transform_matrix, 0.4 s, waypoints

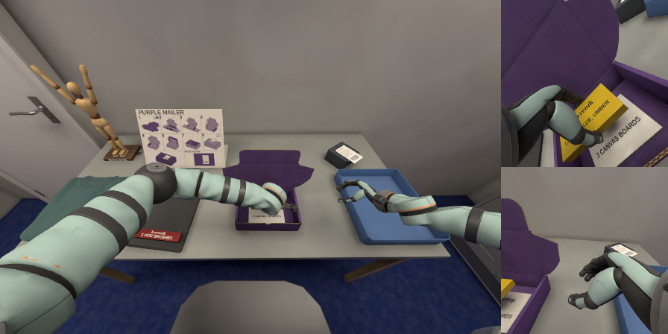R 430 -320 177, 18 65 -74, 96 -27 0, 36, tips 12 15 105, 18 63 106, 3 64 105. L 446 -71 101, 0 0 -100, -100 2 0, 55, tips 12 -7 105, 17 -78 107, 4 -73 105. Base. Head 0 45. Camera 100 -2 685, 67 0 -74, 0 -100 0
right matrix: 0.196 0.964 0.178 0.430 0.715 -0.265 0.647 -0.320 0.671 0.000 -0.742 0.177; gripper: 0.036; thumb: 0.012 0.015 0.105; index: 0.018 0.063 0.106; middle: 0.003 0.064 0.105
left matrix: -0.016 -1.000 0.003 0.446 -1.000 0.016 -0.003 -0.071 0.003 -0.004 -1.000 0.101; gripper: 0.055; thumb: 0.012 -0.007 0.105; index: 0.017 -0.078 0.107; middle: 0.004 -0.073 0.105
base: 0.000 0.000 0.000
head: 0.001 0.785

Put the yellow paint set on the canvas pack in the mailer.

right matrix: 0.194 0.965 0.179 0.430 0.719 -0.264 0.643 -0.320 0.667 0.004 -0.745 0.176; thumb: 0.013 0.016 0.105; index: 0.017 0.064 0.105; middle: 0.003 0.063 0.105
left matrix: -0.017 -1.000 0.005 0.445 -1.000 0.017 -0.004 -0.071 0.004 -0.006 -1.000 0.044; gripper: 0.040; thumb: 0.012 -0.024 0.103; index: 0.017 -0.075 0.107; middle: 0.003 -0.065 0.104
head: -0.001 0.787
